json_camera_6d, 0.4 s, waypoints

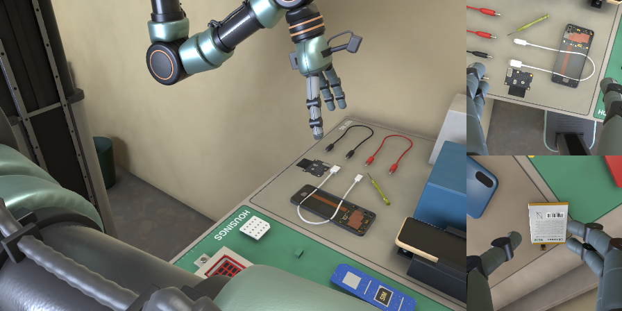R 60 281 178, 0 86 52, 96 -14 23, 52, tips 0 -35 146, 12 34 147, -12 34 147. L 181 -77 595, 32 89 33, -47 45 -76, 126, tips 0 75 145, 12 -74 147, -12 -74 147. Base. Camera 398, 0 -86 -51
{"right": {"position": [0.060, 0.281, 0.178], "rotation": [-0.274, -0.496, 0.824, 0.962, -0.140, 0.235], "gripper": 0.052, "thumb": [0.000, -0.035, 0.146], "index": [0.012, 0.034, 0.147], "middle": [-0.012, 0.034, 0.147]}, "left": {"position": [0.181, -0.077, 0.595], "rotation": [0.820, -0.091, -0.565, -0.472, 0.452, -0.757], "gripper": 0.126, "thumb": [0.000, 0.075, 0.145], "index": [0.012, -0.074, 0.147], "middle": [-0.012, -0.074, 0.147]}, "base": [0.000, 0.000, 0.000]}

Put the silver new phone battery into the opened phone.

{"right": {"position": [0.072, 0.280, 0.180], "rotation": [-0.239, -0.492, 0.837, 0.971, -0.122, 0.206], "gripper": 0.052, "thumb": [0.000, -0.036, 0.146], "index": [0.012, 0.034, 0.147], "middle": [-0.012, 0.034, 0.147]}, "left": {"position": [0.181, -0.077, 0.595], "rotation": [0.820, -0.091, -0.565, -0.472, 0.452, -0.757], "gripper": 0.126, "thumb": [0.000, 0.075, 0.145], "index": [0.012, -0.074, 0.147], "middle": [-0.012, -0.074, 0.147]}, "base": [0.000, 0.000, 0.000]}
